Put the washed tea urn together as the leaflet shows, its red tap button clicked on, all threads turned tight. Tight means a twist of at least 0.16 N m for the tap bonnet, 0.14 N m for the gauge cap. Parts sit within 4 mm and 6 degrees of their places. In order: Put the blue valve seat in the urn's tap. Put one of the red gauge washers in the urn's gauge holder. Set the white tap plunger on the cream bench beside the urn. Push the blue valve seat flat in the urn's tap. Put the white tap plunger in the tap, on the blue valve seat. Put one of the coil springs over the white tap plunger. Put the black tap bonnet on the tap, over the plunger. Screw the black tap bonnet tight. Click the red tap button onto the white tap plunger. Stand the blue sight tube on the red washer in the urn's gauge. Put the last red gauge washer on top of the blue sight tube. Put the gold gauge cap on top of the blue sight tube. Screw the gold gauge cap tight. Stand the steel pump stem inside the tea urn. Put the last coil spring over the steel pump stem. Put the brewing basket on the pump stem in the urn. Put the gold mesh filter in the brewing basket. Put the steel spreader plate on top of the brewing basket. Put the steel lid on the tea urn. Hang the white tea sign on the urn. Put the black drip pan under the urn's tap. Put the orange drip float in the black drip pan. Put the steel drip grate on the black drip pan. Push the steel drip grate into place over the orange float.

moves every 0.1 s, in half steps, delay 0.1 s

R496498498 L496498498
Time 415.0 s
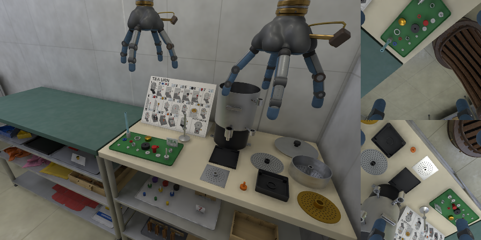C528 R560539360500600500406500534196t500390679i609500679m500609679r391500679e591504267 L472531428500600500594500467195t500610679i610500679m500390679r390500679e371433436

B503502499
B511508497
B521515494
B529521491
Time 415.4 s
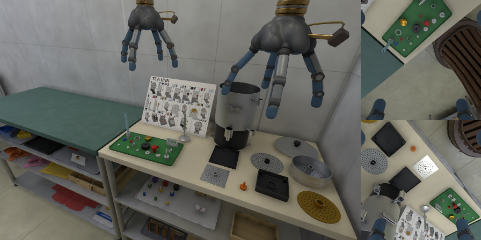C528 R560539363499600500406499535196t500390679i609500679m500609679r391500679e590504272 L472531432500600501594501465195t500610679i610500679m500390679r390500679e371434442

B535526490
B539529490
B539528489
B535525489
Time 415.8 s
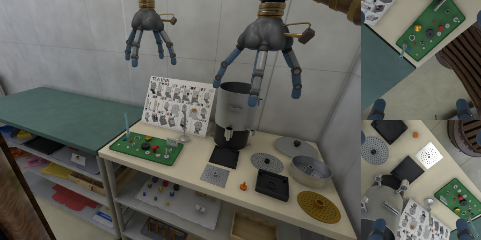C528 R556540381500600499407500537196t500390679i609500679m500609679r391500679e583504286 L470532453500600500593500463195t500610679i610500679m500390679r390500679e370434464

B529521491
B521515494
B511508497
hold
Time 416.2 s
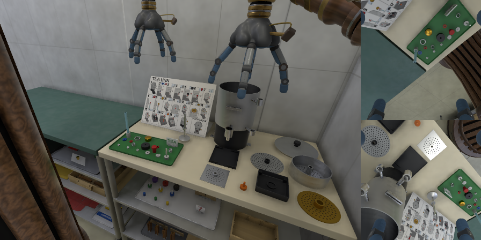C528 R554539390500600499408500539196t500390679i609500679m500609679r391500679e580504294 L470531463500600500592500461195t500610679i610500679m500390679r390500679e370433477

hold
hold
hold
hold
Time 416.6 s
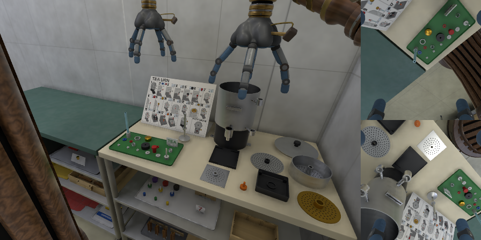C528 R555539388500600500408500539196t500390679i609500679m500609679r391500679e580504294 L471531461500600500592500461195t500610679i610500679m500390679r390500679e371433476

hold
hold
hold
hold
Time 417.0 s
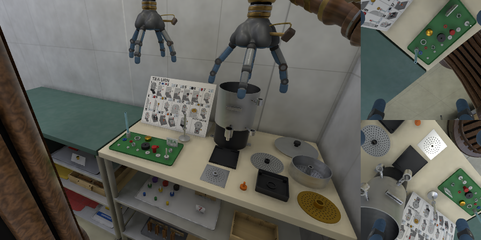C528 R554539389500600499408500539196t500390679i609500679m500609679r391500679e580504294 L470531463500600500592500461195t500610679i610500679m500390679r390500679e370433477

hold
L470498509500496500500
L442500523501492498500
L426500529501490498500
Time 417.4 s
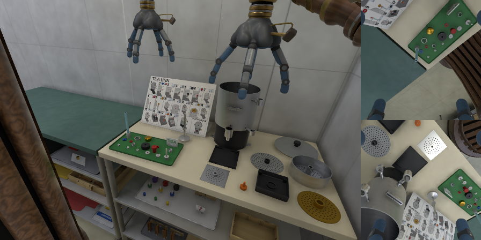C528 R555540389499600500408500539196t500390679i609500679m500609679r391500679e580504294 L465531464500600500593500463195t500610679i610500679m500390679r390500679e364433476

L420498529500488500500
L409498529500486500500
L401498527500484500500
L397498523500484500500
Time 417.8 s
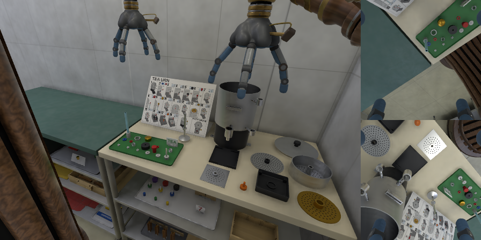C528 R554539389500600500408500539196t500390679i609500679m500609679r391500679e580504294 L445531471501600500596499474195t500610679i610500679m500390679r390500679e345431472

L394498518499484502500
L392498514499484502500
L391500510500484500500
L391500501500482500500
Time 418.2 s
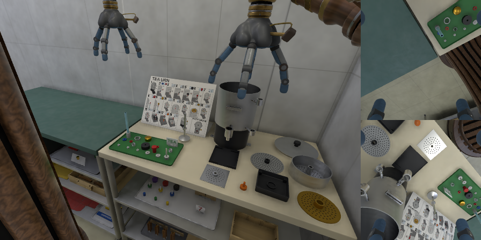C528 R554539389499600500408500539196t500390679i609500679m500609679r391500679e580504294 L422531475501600500599499486195t500610679i610500679m500390679r390500679e323428462

L391498495499482502500
L393498491499482502500
L394498487499482502500
L396498479501482503500
